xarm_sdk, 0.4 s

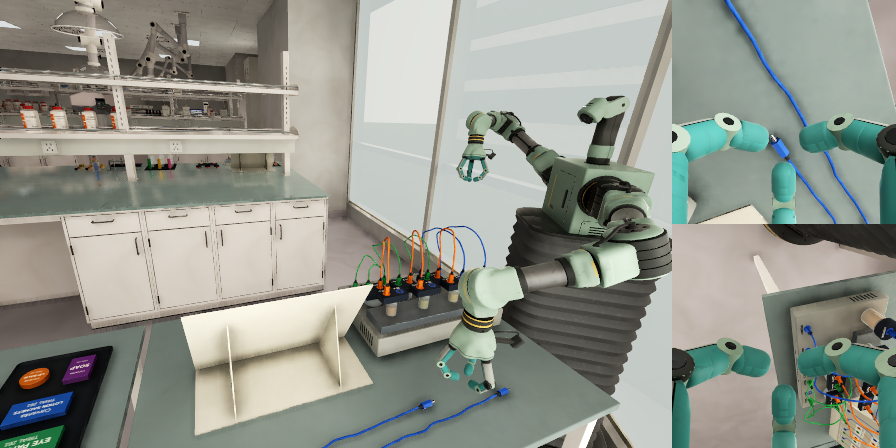R 374 -171 400, 0 25 -97, 1 97 25, 23, tips 0 -19 133, 17 10 133, -17 10 133. L 422 617 96, 0 -1 -100, -63 78 0, 26, tips 0 21 132, 18 -10 133, -18 -11 133. Base. Camera 572 1256 658, 23 -91 -33, -97 -26 4
right.set_servo_cartesian([374.2, -171.1, 400.4, 165.2, 0.2, 179.6])
right.set_gripper_position(136)
right.move_thumb(0.0, -19.4, 132.8)
right.move_index(16.9, 9.6, 132.6)
right.move_middle(-16.8, 9.5, 132.5)
left.set_servo_cartesian([422.4, 616.7, 95.9, -179.9, -0.4, -140.8])
left.set_gripper_position(153)
left.move_thumb(0.0, 20.7, 132.3)
left.move_index(18.3, -10.3, 132.7)
left.move_middle(-17.9, -10.6, 132.5)
base.move(0.0, 0.0, 0.0)

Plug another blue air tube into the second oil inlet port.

right.set_servo_cartesian([374.1, -171.2, 400.5, 165.1, 0.2, 179.7])
right.move_index(16.9, 9.5, 132.7)
right.move_middle(-17.4, 9.8, 132.7)
left.set_servo_cartesian([422.7, 624.9, 74.9, -179.8, 0.0, -140.8])
left.set_gripper_position(155)
left.move_thumb(0.0, 20.9, 132.4)
left.move_index(18.5, -10.3, 132.9)
left.move_middle(-18.1, -10.8, 132.7)
